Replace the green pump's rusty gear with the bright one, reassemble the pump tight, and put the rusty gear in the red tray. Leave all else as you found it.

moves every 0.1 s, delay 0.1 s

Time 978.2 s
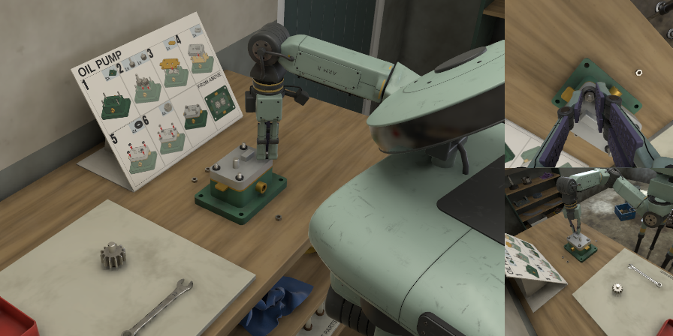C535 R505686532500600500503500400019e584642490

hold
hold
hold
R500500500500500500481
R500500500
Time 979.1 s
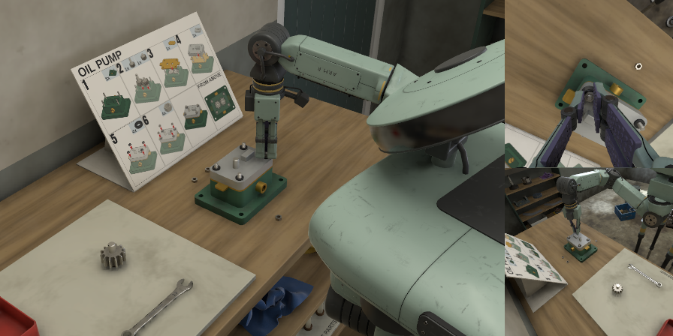C535 R506686532500600500495500400012e584644491

hold
hold
R500500500500496500500
R500500500499477500500e499511506
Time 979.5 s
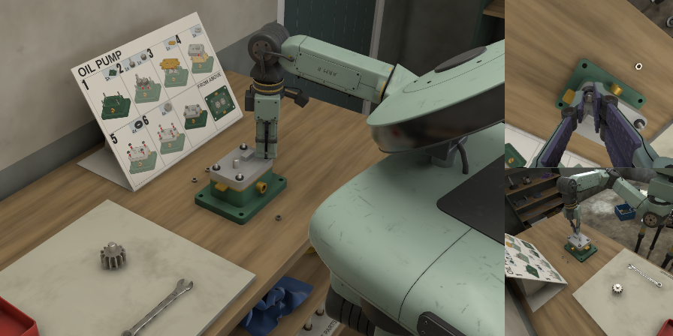C535 R506686532500600500495500400012e584644491

R500500500500456500500
R500500500500445500500
R500500500500444500500
R500500500500444500500
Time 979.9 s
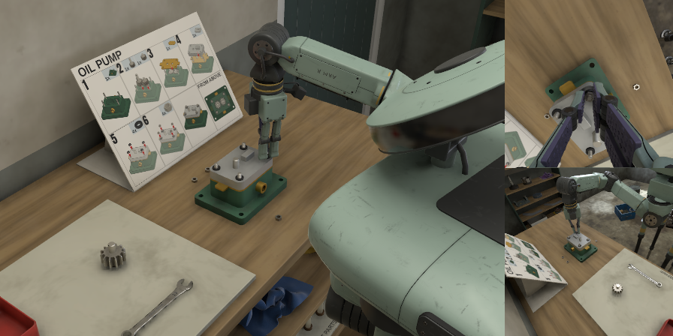C535 R505686532500600500547500412012e584649493

R500500500500444500500e499505503
R500500500500443500500
R500500500500443500500e500497499
R500500500500443500500
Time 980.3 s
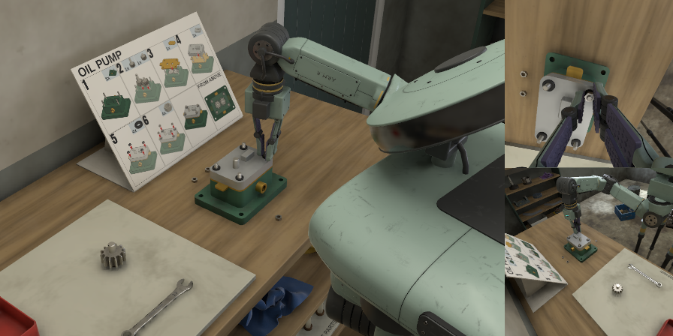C535 R505686532500600500597500475012e583653495

R500500500500444500500e501495497
R500500501500444500500
R500500501500443500500e500498499
R500500501500443500500e501498499
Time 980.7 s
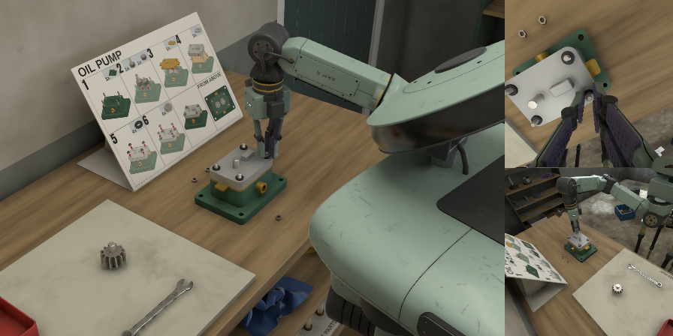C535 R506686531500600500584500554012e583652495

R500500501501444501500e501501500
R500500501501443501500e501499499
R500500501500445500500
R500500501500457500500e499501501
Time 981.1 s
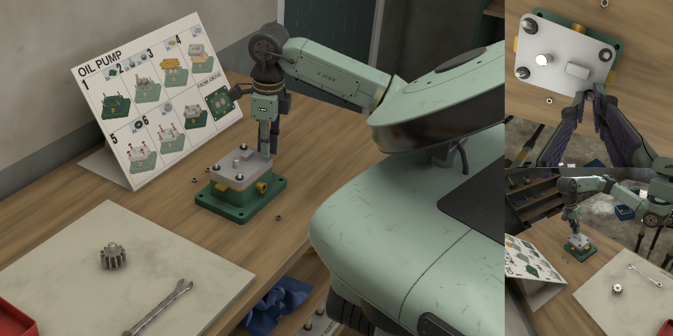C535 R506686531500600500516500599012e584652495

R500500501500472500510e502493496
R500500501501485501508
hold
R499500500500500500500
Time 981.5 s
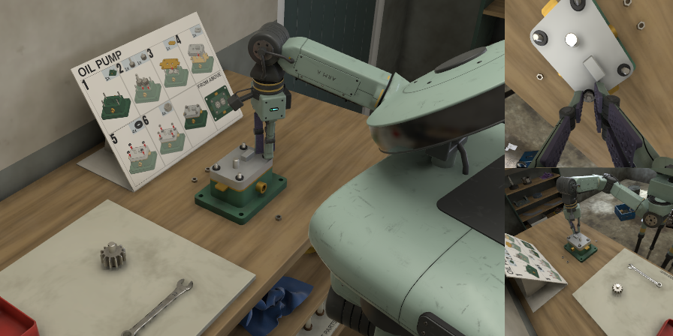C535 R506686532500600500470500595019e584651494

R499500500500504500500
R500500500500523500500
R500500500500544500500
R500500500500555500500e500479490
